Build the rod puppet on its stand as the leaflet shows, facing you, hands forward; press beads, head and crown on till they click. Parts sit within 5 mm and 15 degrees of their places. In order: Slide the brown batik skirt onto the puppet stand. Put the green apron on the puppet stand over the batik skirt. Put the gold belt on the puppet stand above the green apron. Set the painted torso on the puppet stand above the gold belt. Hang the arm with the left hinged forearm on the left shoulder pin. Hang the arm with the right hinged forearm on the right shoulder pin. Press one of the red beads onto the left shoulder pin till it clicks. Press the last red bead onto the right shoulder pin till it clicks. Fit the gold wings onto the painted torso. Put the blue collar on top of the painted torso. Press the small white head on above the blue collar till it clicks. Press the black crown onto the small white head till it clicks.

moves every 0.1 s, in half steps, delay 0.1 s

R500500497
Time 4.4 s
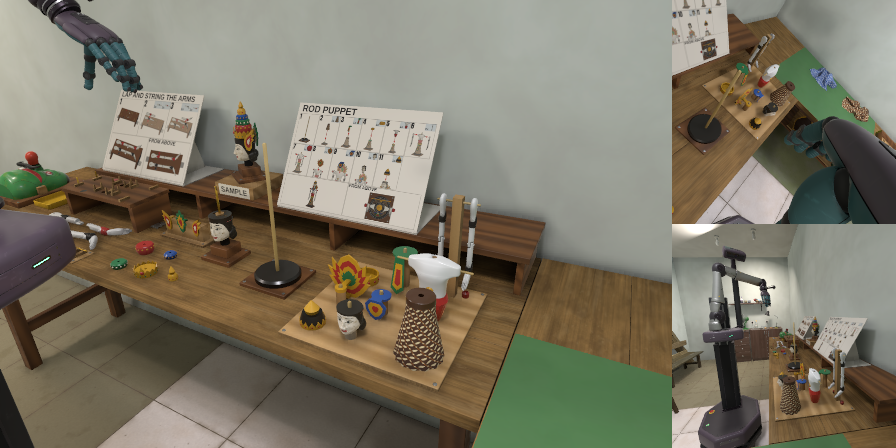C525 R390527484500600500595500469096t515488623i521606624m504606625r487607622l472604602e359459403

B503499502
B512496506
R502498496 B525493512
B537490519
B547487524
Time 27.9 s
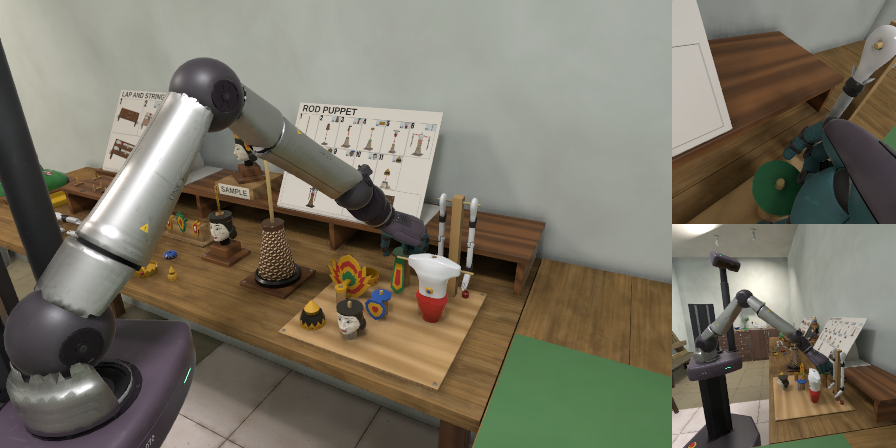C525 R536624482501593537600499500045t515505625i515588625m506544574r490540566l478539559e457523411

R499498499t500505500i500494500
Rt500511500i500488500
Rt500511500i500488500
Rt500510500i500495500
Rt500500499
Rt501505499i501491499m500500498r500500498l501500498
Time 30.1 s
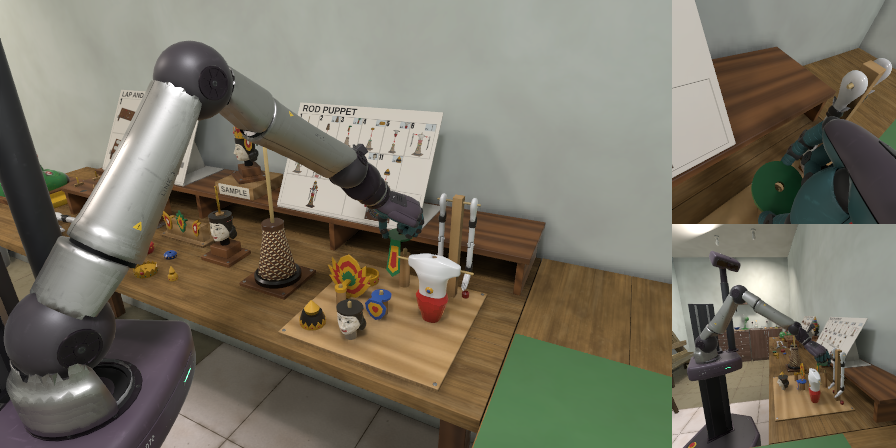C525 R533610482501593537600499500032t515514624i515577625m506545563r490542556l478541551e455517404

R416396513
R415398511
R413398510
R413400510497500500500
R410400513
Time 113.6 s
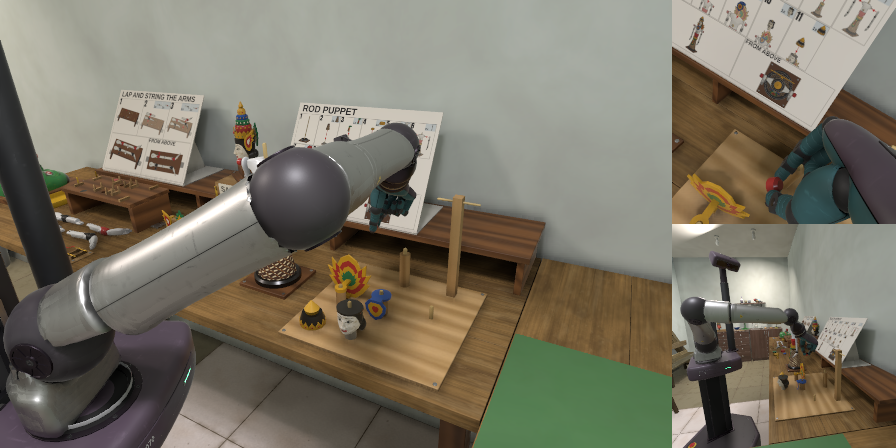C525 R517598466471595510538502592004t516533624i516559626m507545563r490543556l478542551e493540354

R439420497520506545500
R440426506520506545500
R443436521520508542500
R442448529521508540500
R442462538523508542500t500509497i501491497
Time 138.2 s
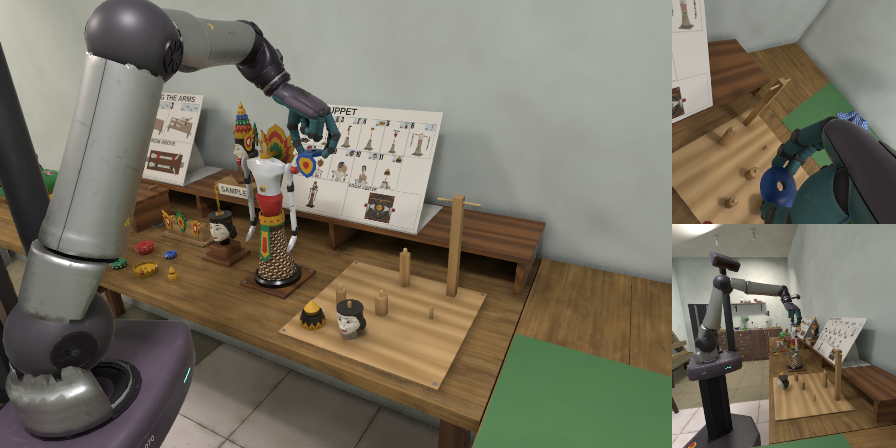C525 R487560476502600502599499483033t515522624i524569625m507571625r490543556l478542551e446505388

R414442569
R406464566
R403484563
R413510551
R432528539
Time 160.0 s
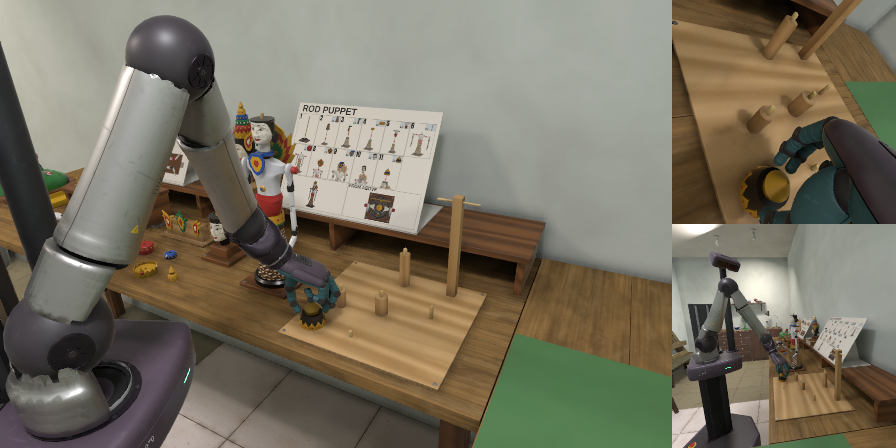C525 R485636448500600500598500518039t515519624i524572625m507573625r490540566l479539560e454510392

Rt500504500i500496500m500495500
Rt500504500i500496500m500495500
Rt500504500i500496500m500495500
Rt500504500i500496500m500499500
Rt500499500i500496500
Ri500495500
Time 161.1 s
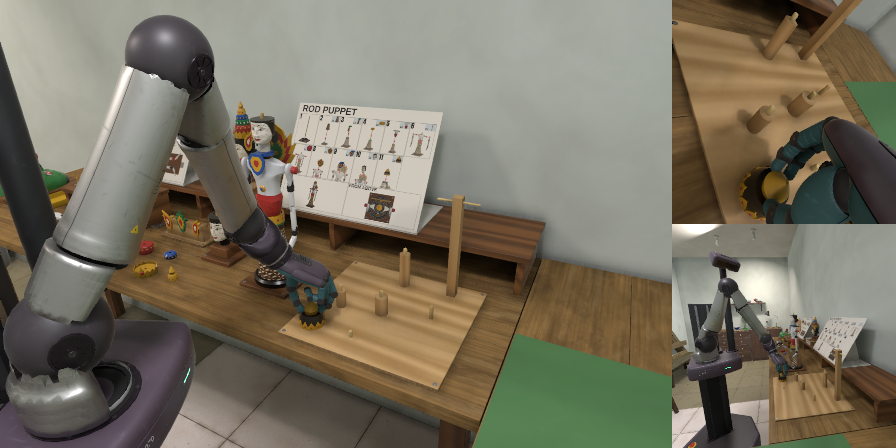C525 R485636448500600500598500518026t515525624i524566626m507566625r490540564l479539558e454510392

Rr500500497
Rt501514497i499492498m500494498r500500497l500500498
Rr500500497l500500498
R499496499
R499478499r500501498l500501498
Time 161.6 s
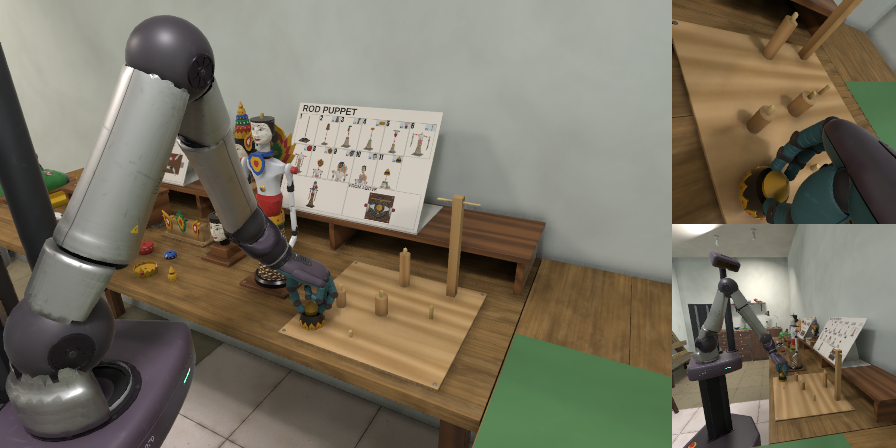C525 R485636448500600500598500518025t515526624i524566625m506565625r490540559l479540554e454510392

R499454499
R499422501
R496396504t501515496r499501499l500501499e453460438
R494378511501500499500
R492370515i498491497l500501499
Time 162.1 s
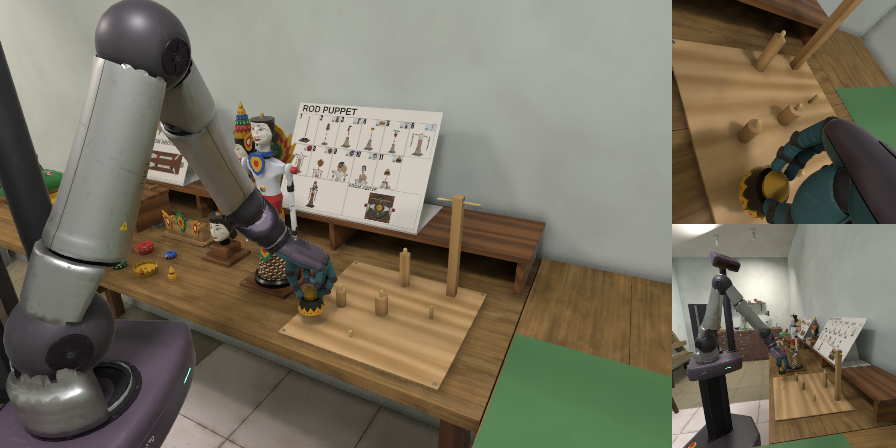C525 R484625449500600500598500518025t515526624i524566625m506565625r490541557l479541552e448505385

R489370521t502518495i498490497m500492498r500501499
R488370525t502520494i498489496m500491497
R488372531r500501499
R488372534500500500500
R489374535
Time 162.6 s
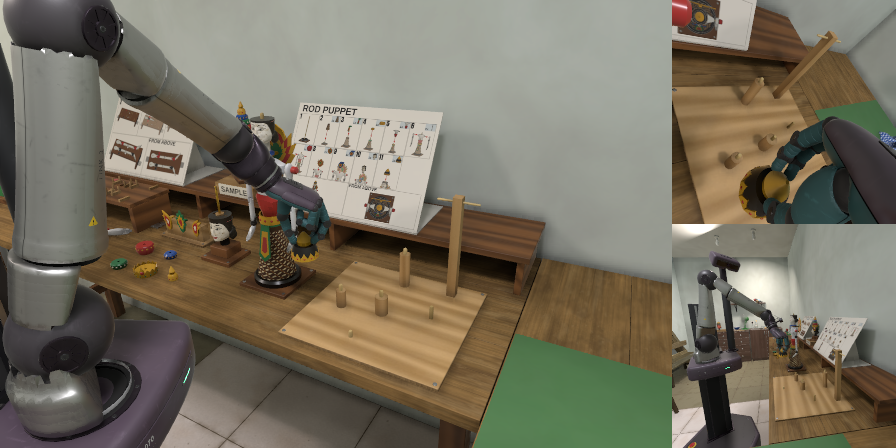C525 R482593454500600501598499518025t515526624i524566625m506565625r490542556l478542551e433498371

R487374536
R487376539
R486376541
R486376543
R483378546
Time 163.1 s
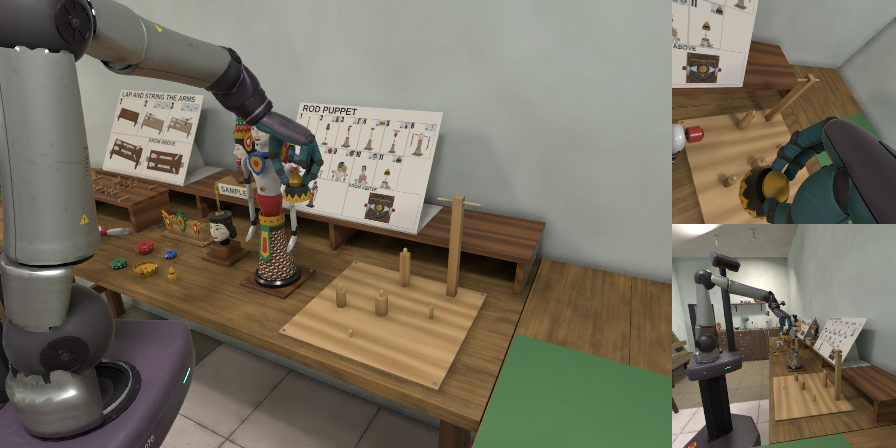C525 R479565463500600501598499518025t515526624i524566625m506565625r490543556l478542551e431498371

R481380550
R478384556
R475390564
R469400573
R462422579499500501500
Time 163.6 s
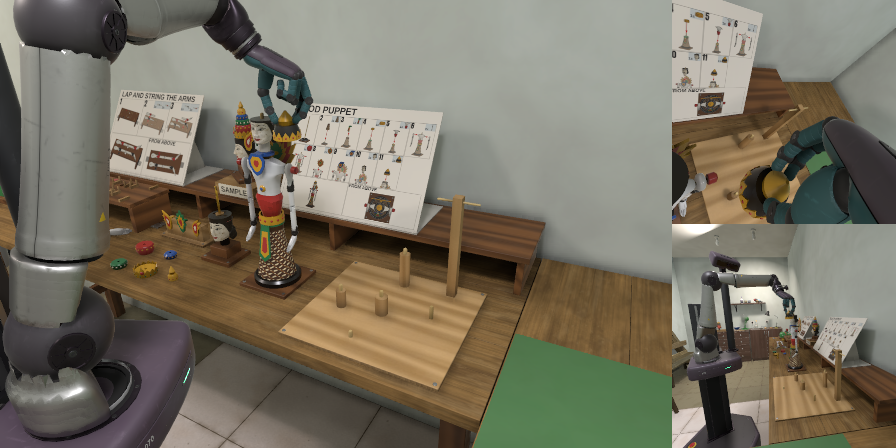C525 R476542474500600501598499518025t515526624i524566625m506565625r490543556l478542551e436500379

R458448581
R460476565e510538587
R467494544
R479502522
hold
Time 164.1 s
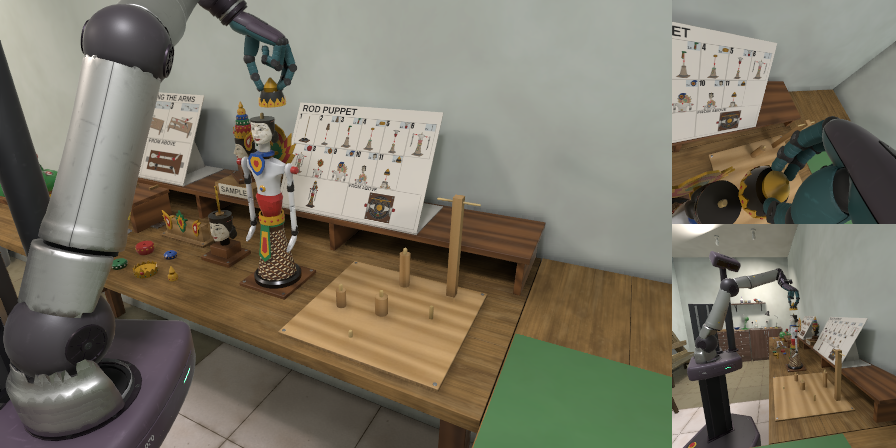C525 R467531490500600500598500518025t515526624i524566625m506565625r490543556l478542551e440507398

hold
hold
R487502507
R475508515499500499500
R470514520
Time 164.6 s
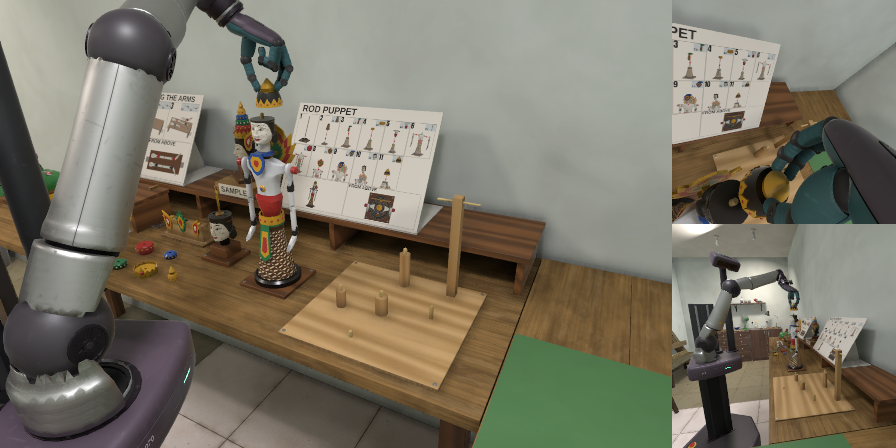C525 R465532492500600500598500518025t515526624i524566625m506565625r490543556l478542551e439508400

R471516519497500497500
R480518511
R490516504
R496516498
R500514497
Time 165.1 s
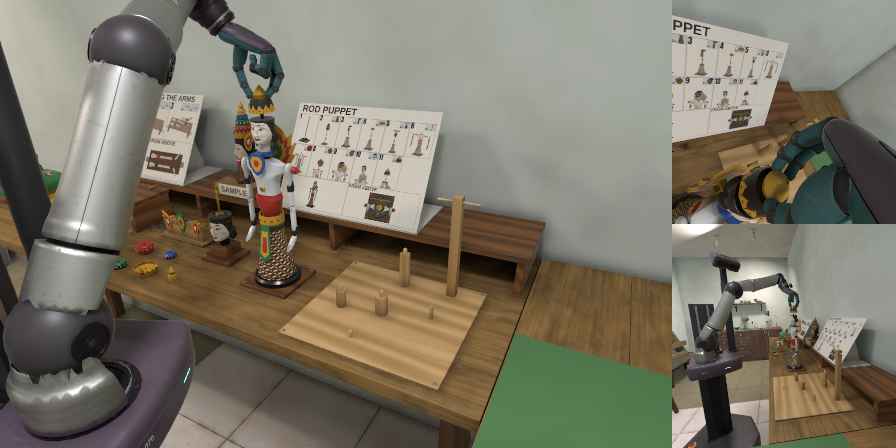C525 R461535495501600499598499518025t515526624i524566625m506565625r490543556l478542551e438510403

R497516497
R497516497
R497516497
R500514497
R500512497
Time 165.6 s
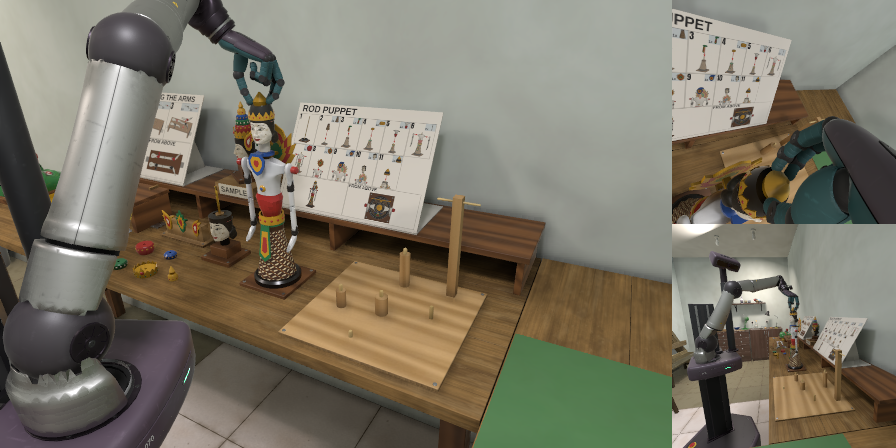C525 R461539495501600499598499518025t515526624i524566625m506565625r490543556l478542551e439509402

hold
R499506499
R499502499
hold
R499500499
hold
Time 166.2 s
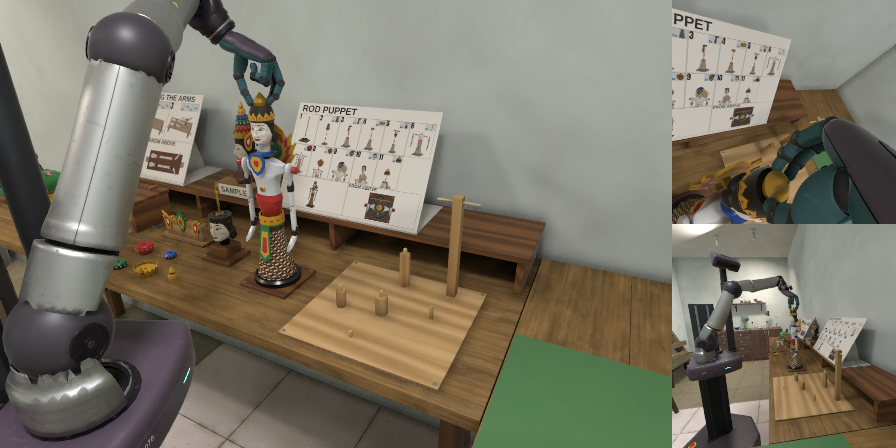C525 R461539495501600499598499518025t515526624i524566625m506565625r490543556l478542551e439509402

hold
R499502499t502515496i499491498m500494498
Rt500505499i500497499m500498499
Rt500499500i500501500m500501500
Rt500497500i500503500m500503500
Rt500495500i500505500m500505500
Rt500494500i500507500m500509501r500500503l501498503
Rt500496500i500505500m500510501r500499504l500499503
Rt500499500m500509501r500498507l500498505
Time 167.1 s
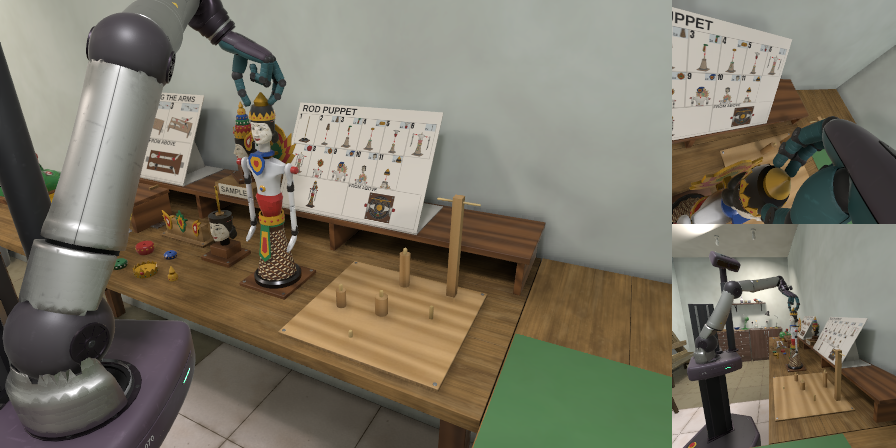C525 R460539495501600499598499518039t515519624i524573625m506573625r490542559l478541553e439509402

R500496497t500496500i500505500m500510500r500499504l500499503
R499480496t500493500i500507500m500506500r500500503
R497462494t500494500m500503500r500500502l500500502
R495446489r500500502
R491438481m500499500r500500502
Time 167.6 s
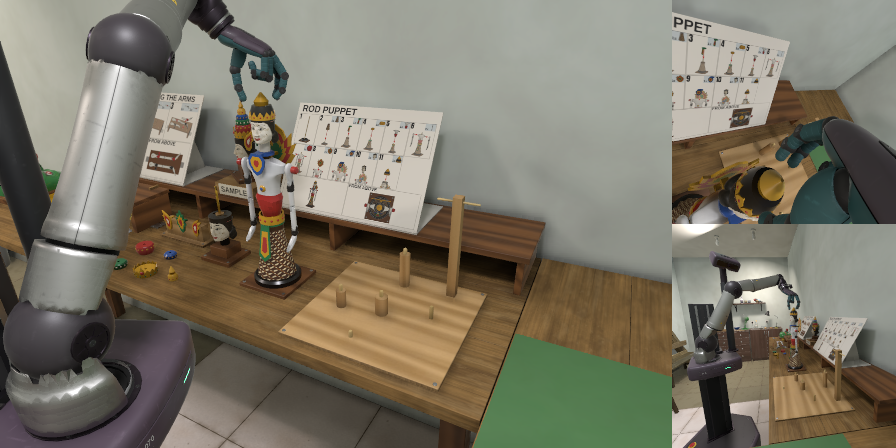C525 R460535495501600499598499518054t515513624i524580625m506582625r490541564l478540557e438509402

R483450470l501500501
R475466455r500499501l501500501
R463486436r500499501
R455496419l500499501e487460413
R451502415
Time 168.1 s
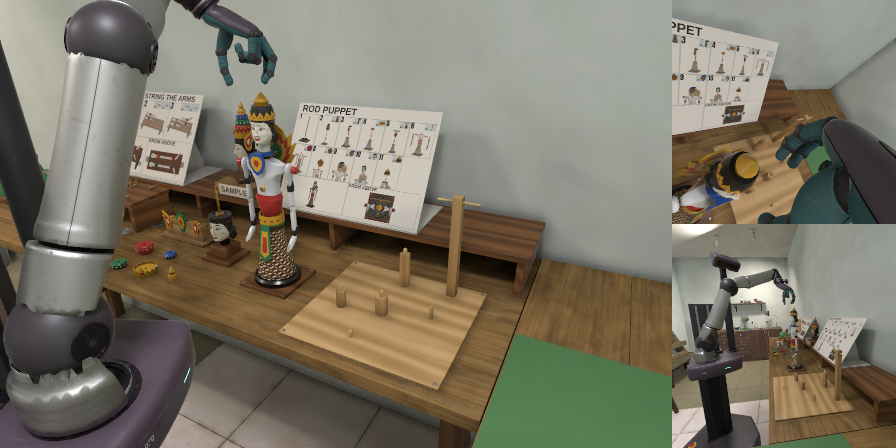C525 R455527486501600499598499518054t515512624i524581625m506581625r490540566l479540559e435506397

R453502421500500500500
R464502438
R475502455
R485500475
R495500489
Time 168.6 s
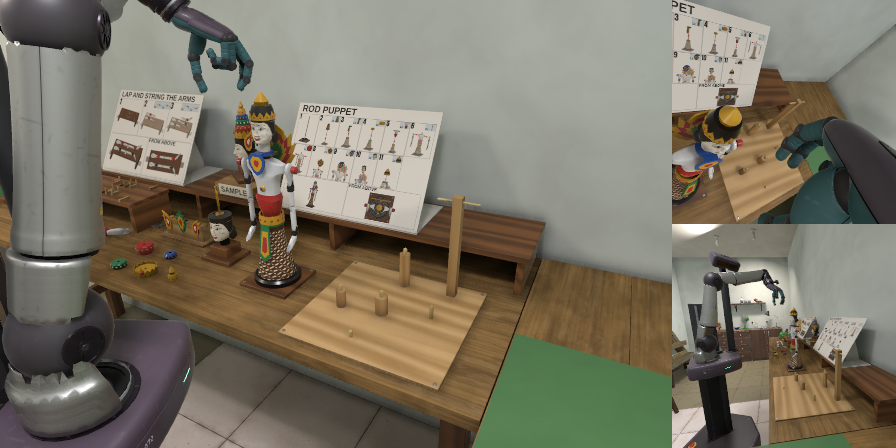C525 R447528472501600499598499518054t515512624i524581625m506581625r490540566l478539559e430499379

hold
hold
hold
hold
hold
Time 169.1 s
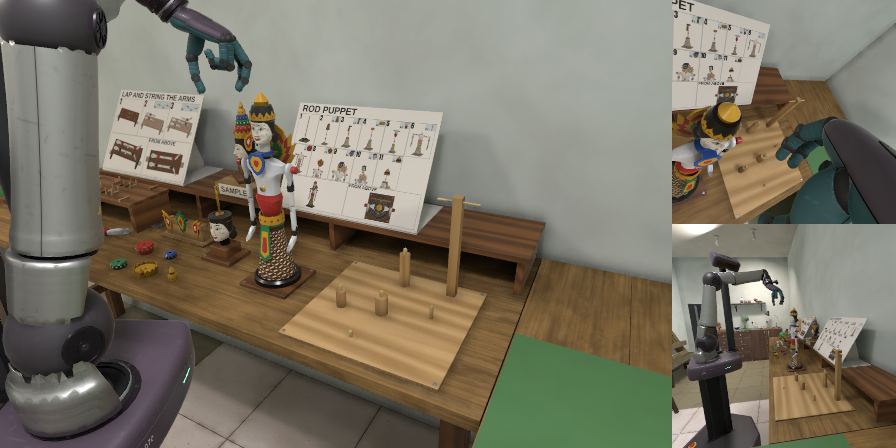C525 R447528471501600499598499518054t515512624i524581625m506581625r490540566l478539559e430498379

hold
hold
hold
hold
hold
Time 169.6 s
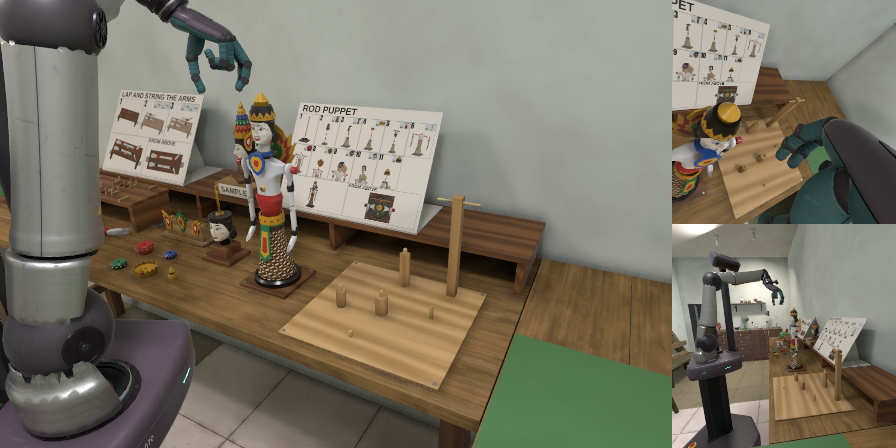C525 R447528471501600499598499518054t515512624i524581625m506581625r490540566l478539559e430498379

done
